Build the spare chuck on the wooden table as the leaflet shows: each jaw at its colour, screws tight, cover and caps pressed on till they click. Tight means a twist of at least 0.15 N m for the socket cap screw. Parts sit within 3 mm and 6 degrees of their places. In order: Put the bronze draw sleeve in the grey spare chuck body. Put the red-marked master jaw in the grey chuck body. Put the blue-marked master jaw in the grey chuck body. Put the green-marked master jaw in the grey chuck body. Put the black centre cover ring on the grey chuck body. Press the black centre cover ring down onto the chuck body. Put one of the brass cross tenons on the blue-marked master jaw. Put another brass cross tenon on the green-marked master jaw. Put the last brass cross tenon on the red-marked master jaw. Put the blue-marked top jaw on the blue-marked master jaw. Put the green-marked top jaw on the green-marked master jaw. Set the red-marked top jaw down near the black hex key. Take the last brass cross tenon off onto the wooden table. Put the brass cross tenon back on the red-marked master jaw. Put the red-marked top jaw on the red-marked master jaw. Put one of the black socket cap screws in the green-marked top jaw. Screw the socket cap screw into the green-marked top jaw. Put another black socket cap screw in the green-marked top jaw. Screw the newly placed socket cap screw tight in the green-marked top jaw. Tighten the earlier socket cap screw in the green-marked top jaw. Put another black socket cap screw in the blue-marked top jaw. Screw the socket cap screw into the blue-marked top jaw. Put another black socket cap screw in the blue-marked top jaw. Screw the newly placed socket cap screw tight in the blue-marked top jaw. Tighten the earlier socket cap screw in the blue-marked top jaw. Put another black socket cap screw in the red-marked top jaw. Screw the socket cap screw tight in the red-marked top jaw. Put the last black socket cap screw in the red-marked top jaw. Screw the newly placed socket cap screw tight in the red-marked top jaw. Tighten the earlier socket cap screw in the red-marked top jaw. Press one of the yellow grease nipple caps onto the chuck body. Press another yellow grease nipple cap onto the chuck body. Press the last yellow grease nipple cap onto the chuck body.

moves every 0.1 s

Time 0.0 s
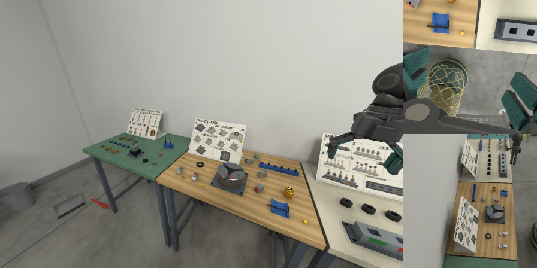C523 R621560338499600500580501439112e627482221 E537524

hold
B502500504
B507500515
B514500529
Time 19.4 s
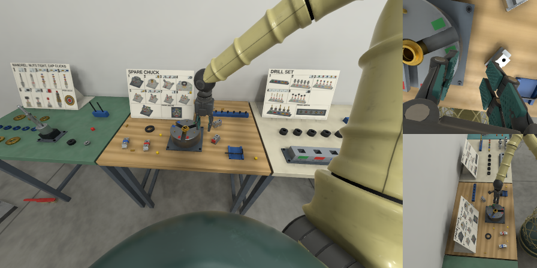C544 R507615382500600500597500474045e584480334 E485545

R538518495500525499500
R532524495500523499500
R524522496500518499500
R515515498500512500500
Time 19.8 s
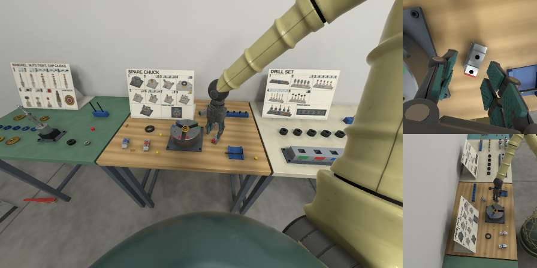C545 R520624380500600500584500446048e584478331 E485545

R508508499500506500500
hold
hold
hold
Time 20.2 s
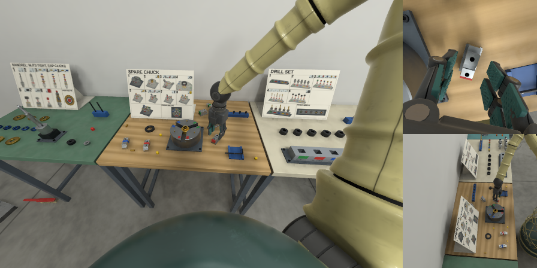C545 R521625380500600500582500443048e584478331 E485545

Re509506504
Re522513507
Re530519509
Re532522510
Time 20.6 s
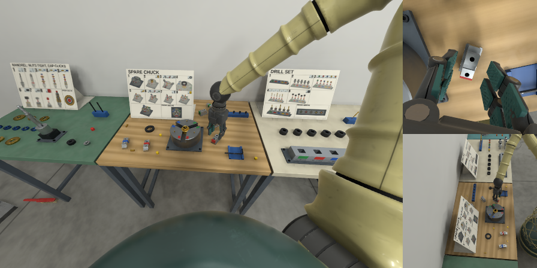C545 R521625380500600500582500443048e591483333 E485545

Re531523510
Re530525510
Re530527509
Re529528509
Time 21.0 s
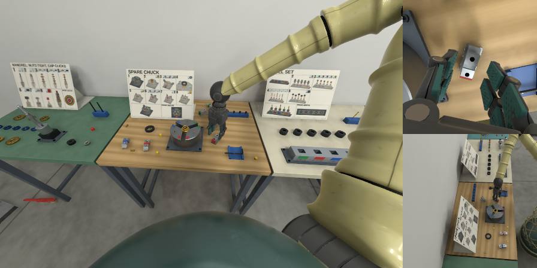C545 R521625380500600500582500443048e605493337 E485545

Re528529509
R499500500e527530509
Re525532509
Re524532509
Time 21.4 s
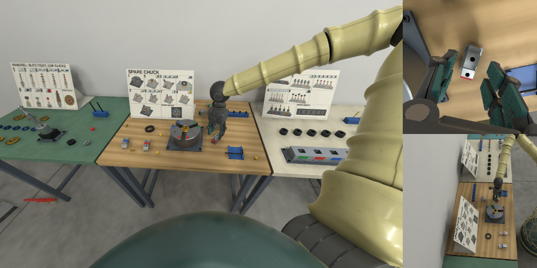C545 R521625380500600500582499443048e616506341 E485545

Re522532508
Re520534508
R499500500e519533507
Re516531506
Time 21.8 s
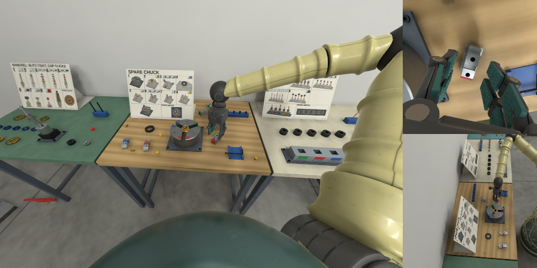C545 R521625380500600500582499443048e625521345 E485545

Re515531506
Re514532506
R500500500500501500500e513531505
Re511529504
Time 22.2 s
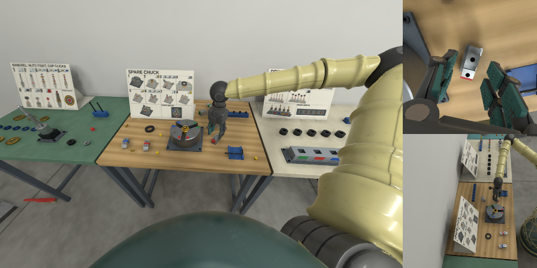C545 R521625380501600500582499443048e631534347 E485545

hold
hold
hold
hold
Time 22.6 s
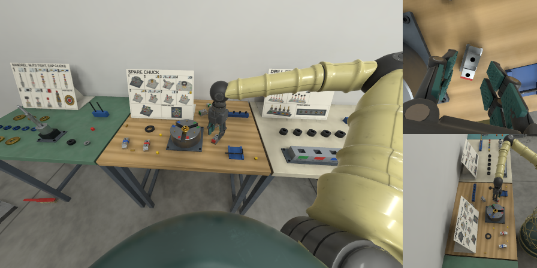C545 R521625380500600500582499443048e632538348 E485545

hold
R499503499501499501493
R499507498501499501488e502507501
R500511498500499500500
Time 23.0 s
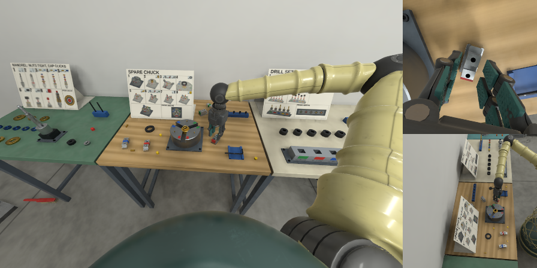C545 R521628380500600500583500444036e633540348 E485545

R500514499
R499511499
R499507499
hold
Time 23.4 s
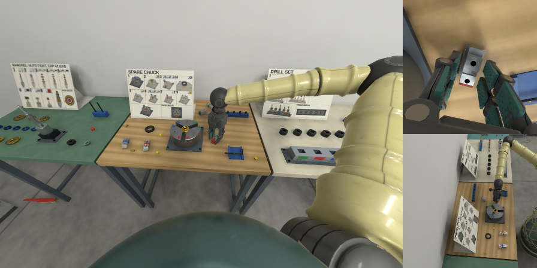C545 R521632379500600500583500444036e632541349 E485545

hold
R500499500500500500474
hold
hold
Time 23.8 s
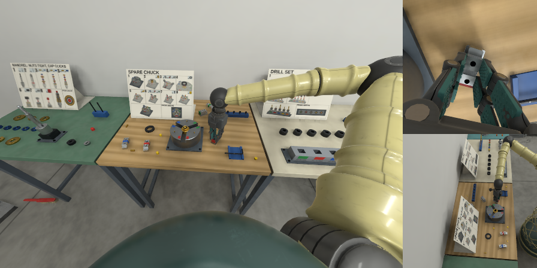C545 R521632379500600500583500444022e632541349 E485545

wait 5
R500500500
hold
hold
R500496499
R499490498500499500500
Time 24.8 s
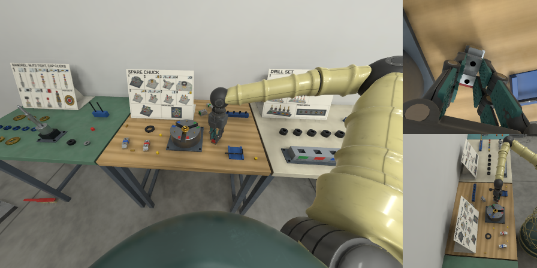C545 R521632379500600500583500444022e632541349 E485545

R494479496500496500500e499493498
R488468493500494500500e495488499
R481462490500491500500e489481501
R474460486500489500500e483479504
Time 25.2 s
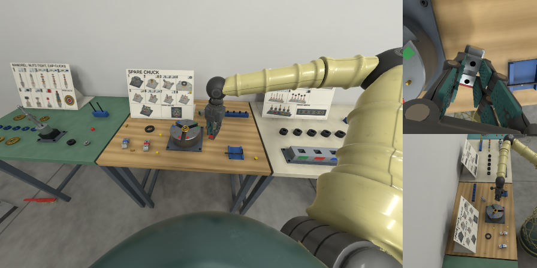C545 R515617376499600500589501454022e630536348 E485545

R469463483500488499500e477479508
R466469481500487499500e473479510
R462480479500487500500e469481513
R458489476500488501500e463486516
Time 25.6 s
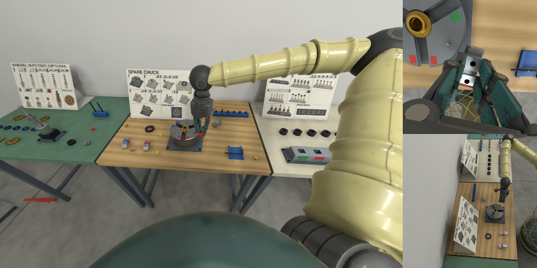C545 R502607369500600500595500469022e618527353 E485545

R456496475500488501500e460487517
R456500476500488500500e457489517
R461507478500488500500e460495517
R468514482500490501500
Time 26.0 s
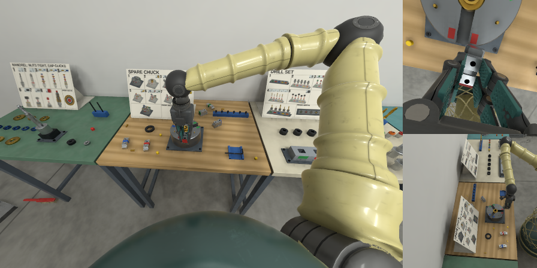C545 R482608358500600501599500489022e600522360 E485545

R480519488499493501500
R491520494
R497515498500499501500
R500509499e499507503
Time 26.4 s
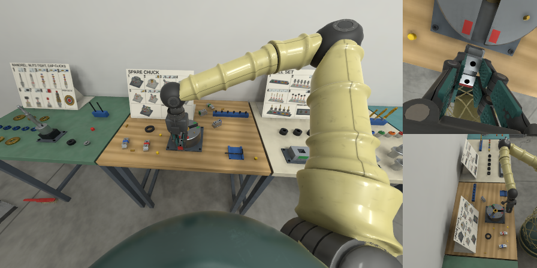C545 R478616355500600500600500494022e593524364 E485545

R500503500
hold
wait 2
R500500500
R500501502
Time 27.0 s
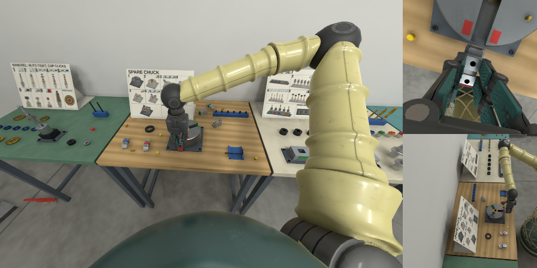C545 R478616355499600500600501494022e593525364 E485545

R499502503501500500500
R499502503
R500502502
R500501502
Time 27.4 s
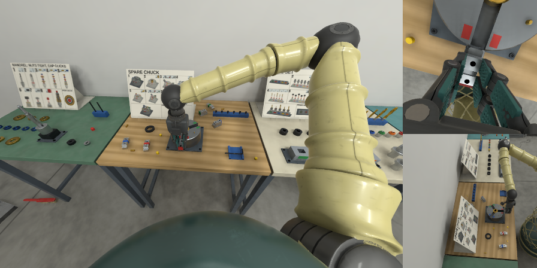C545 R478618357499600501600501494022e593526365 E485545

R500500502
R500499503
R500499504
R500499505
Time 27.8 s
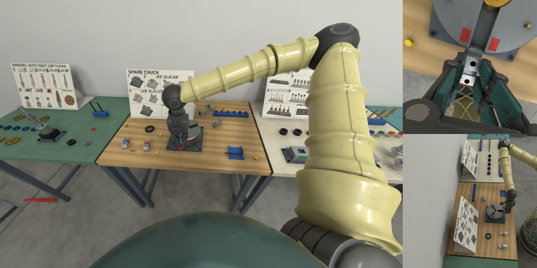C545 R478618358499600501600501494022e593526365 E485545

R500498506
R500498506
R500499505
R500499505e502504501
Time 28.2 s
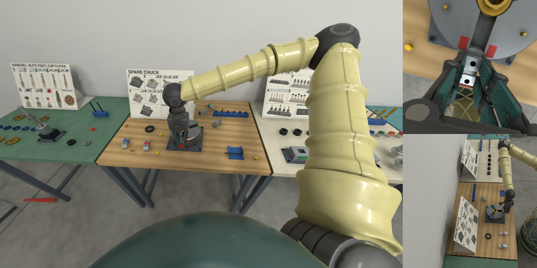C545 R478618361499600501600501494022e593526365 E485545

R500499505
R500499505
R500498505
R500499505
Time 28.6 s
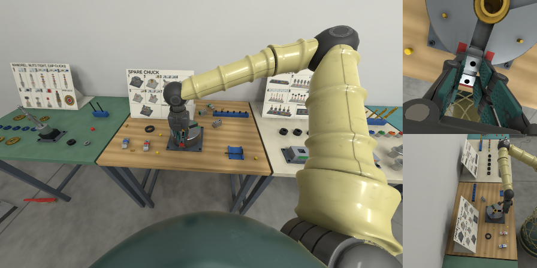C545 R479618363499600501600501494022e594527365 E485545

R500499505
R500498505
R500499505
R500499505
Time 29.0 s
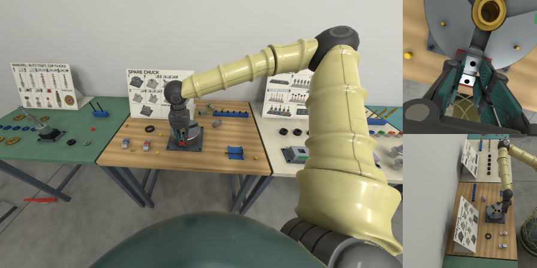C545 R479618365499600501600501494022e594527365 E485545

R500499505
R500499505
R500499506
R500499506
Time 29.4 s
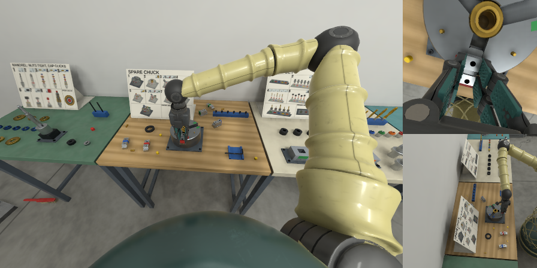C545 R479618368499600501600501494022e594528365 E485545

R500499505e501504501
R500499505
R500499505
R500499505
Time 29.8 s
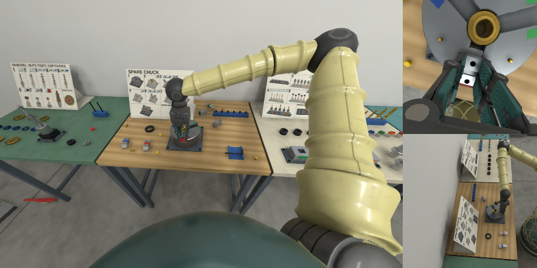C545 R479618370499600501600501494022e595529365 E485545

R500499504
hold
hold
hold
